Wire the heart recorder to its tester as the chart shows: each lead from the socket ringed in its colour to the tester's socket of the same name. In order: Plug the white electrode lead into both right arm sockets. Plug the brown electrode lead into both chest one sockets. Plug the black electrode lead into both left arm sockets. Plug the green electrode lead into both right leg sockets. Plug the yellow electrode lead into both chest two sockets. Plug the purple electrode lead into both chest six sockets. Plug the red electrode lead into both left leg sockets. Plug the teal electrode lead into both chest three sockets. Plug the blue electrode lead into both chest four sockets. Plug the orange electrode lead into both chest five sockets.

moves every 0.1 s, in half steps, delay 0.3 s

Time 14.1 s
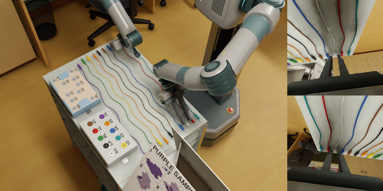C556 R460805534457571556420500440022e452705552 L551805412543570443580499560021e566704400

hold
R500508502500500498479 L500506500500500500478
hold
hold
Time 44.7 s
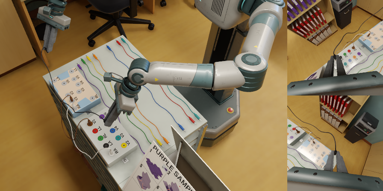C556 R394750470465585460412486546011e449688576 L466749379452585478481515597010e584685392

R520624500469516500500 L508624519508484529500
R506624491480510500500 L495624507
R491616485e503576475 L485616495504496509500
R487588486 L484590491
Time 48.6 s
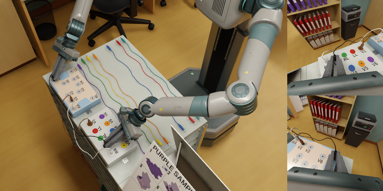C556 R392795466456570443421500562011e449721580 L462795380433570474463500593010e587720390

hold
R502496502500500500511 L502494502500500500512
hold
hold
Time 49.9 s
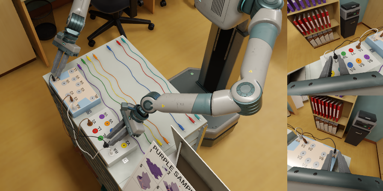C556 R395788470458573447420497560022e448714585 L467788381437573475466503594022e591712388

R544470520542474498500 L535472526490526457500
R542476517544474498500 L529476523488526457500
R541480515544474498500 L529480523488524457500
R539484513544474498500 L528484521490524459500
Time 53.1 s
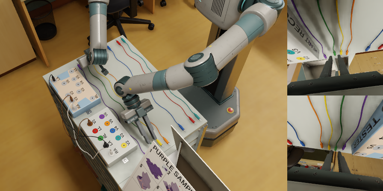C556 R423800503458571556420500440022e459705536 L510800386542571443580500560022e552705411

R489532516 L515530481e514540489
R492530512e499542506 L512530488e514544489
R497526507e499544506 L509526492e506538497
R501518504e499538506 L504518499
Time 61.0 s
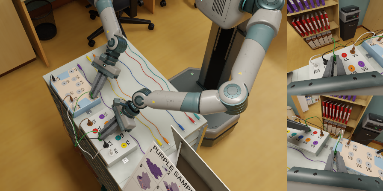C556 R441795440455569443421500562011e453726558 L455795388433569473462500593011e581725393

R501516504e500492492 L502516502
R500506502 L502506502
R500500502 L502500502
R500496502 L502496502
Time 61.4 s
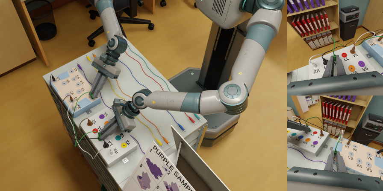C556 R441795440455568443421500561011e453727559 L455795388433569473462500593011e581726394

R501494504 L502494502e492486501
hold
hold
hold
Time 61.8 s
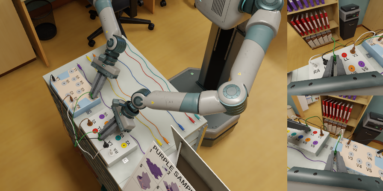C556 R441795440456571444421500561011e452724558 L455795388434571473462500593011e581724393

hold
hold
R503496504
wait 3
R503496504500500500511 L502494502500500500511
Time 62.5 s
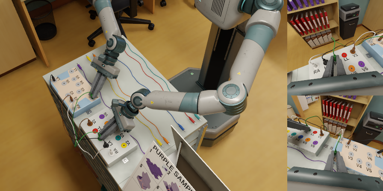C556 R441795440457571444421500561011e452724558 L455795388435571474462500593011e581723393

hold
hold
hold
R505492507502500500500 L509494504
R516470521506498499500 L527472511497504496500
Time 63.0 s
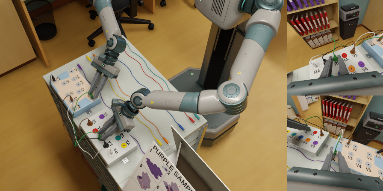C556 R441794441456571444421500561022e452724558 L455794388435571474462500593022e581722393

R528442540512494500500 L546444520496508489500
R539420558520488500500 L567420530494512481500
R539416568529482501500e486404523 L575416533493516473500
R529430568535478500500 L573430531491522465500e510414490
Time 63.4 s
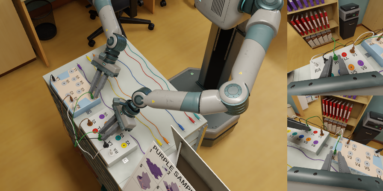C556 R442792442457572445421499561022e452723559 L457792389435572474463501593022e582722392

R517448560540476499500e496432503 L564448527490524459500e494418501
R508462553542476498500e503422493 L553462525490526457500e478424510
R503474548544474498500 L545474524490526457500
R498476545542474498500 L543478522490526457500
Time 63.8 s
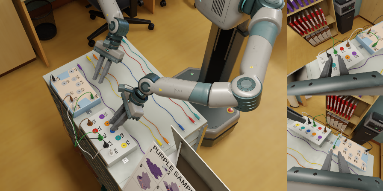C556 R448779453462580453415489551022e450708564 L470779394445580476474510596022e588709389

R498480543542474498500 L542480519490526457500
R498484543543476500500 L540484519490526457500
R496488543543476500500 L540488517488526459500
R492492544543476500500 L539494515488526459500
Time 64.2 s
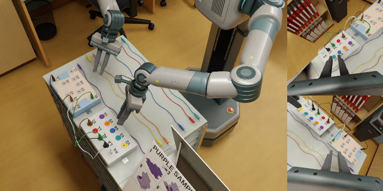C556 R448774461468590469408479534022e450696563 L477775397462590478492521598022e585698390

R490496545543476500500 L541496511488524459500
R490500547543474500500 L543500510490524459500
R488504547543474500500 L543502510488524459500
R487508549543476500500 L544508508488526459500
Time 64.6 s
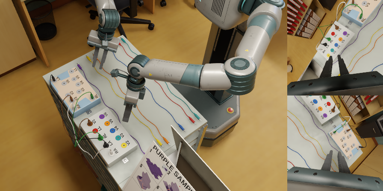C556 R447773468472595488405473514022e452690559 L484773399481595476513527595022e579692394

R485512552543476500500 L546512506488526457500
R484516554543476500500 L547516503488526457500
R482520556543474500500e512506465 L549520503488524459500e453500529
R482524556541476500500e512510465 L549524501488524459500e458506526
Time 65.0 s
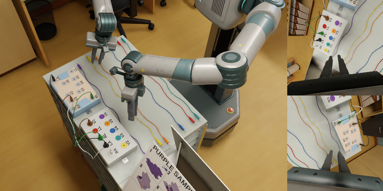C556 R445774476472596509404473492022e454688553 L491774401500596471534527590022e572689398

R480526559541476500500e510514466 L551526499488524459500e457512529
R479530559541476500500e510522466 L550532497490526459500
R479536559543474500500 L552536494488526459500
R475542560543474500500 L551540490488526459500
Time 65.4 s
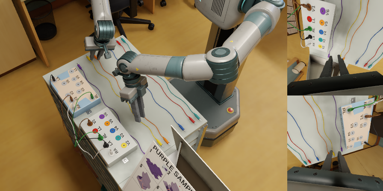C556 R441778485470591527407478472022e455688548 L499778401518591463553523582022e566689402

R471550562541476500500 L554550484488524459500
R465564565539476501500 L554566472489524461500
R463574564535478502500 L552576464489522465500
R465574553529482501500 L544572461493516473500
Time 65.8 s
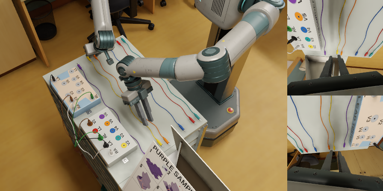C556 R437784495465582544412488453022e457692544 L508785399532582454570513571022e560692405

R473558540520488500500e507546482 L531556468495512483500e485544509
R486534523 L519532480
L509512492
L504502499500500500500
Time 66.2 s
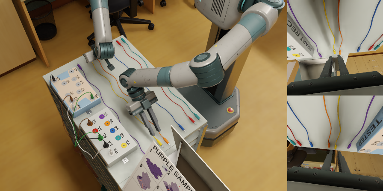C556 R431797505459572555419498442022e457701541 L516797393542572445579501562022e556701408

hold
hold
hold
hold
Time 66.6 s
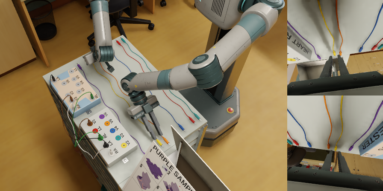C556 R430800507458571557420500440022e457704540 L517800391542571444580500560022e556704408

R496510509 L507506493500502500500
R489522516500498500500 L513516483
R487532519 L515526481
R488532514 L511530484498502500500
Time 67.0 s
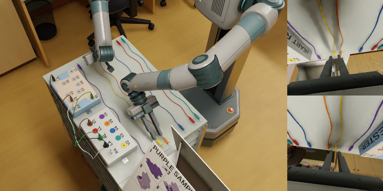C556 R429800507458571557420500440022e457704540 L517800391543571444580500560022e556704408

R494528509 L507526493
R499522504 L506522497
L502512500
hold
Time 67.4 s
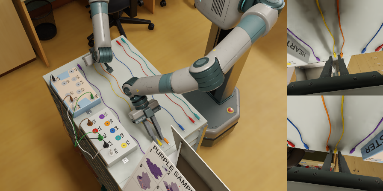C556 R427805510457571557420500440022e457707541 L519805388542571443581500559022e557706407

hold
R502504500498500498478 L500500502500500500478
hold
hold
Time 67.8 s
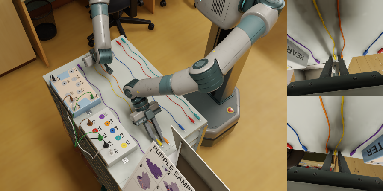C556 R427807510457570557420500440022e457709541 L519807388542570443581500559022e557709407

hold
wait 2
R500474502496502501500 L500470500501498504500
R500444500490504500500 L498440500504494509500
R499406492480510500500e485430537 L492404501506488519500e530430476
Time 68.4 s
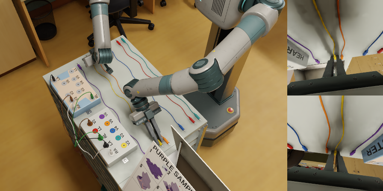C556 R427807510457571556420500440011e457709541 L519807388542570443581500559011e557709407

R501390486471518499500e485420548 L487390505507482527500e540420474
R502388477465522500500 L479390508510478533500
R501400473461524499500 L475400507511476537500
R498410468461526499500 L471410506511476539500
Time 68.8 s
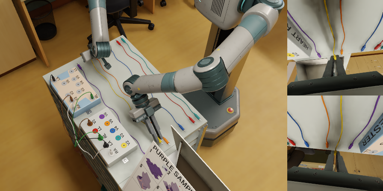C556 R427798509459575552418496443011e455703545 L518797388539574446578505562011e560702404

R498416468459526500500 L469416506511474539500
R498418468459526500500 L469420506511474539500
R498420470459524500500e495460550 L469422508511474539500e546462483
R498424468459524500500 L469424508511476539500
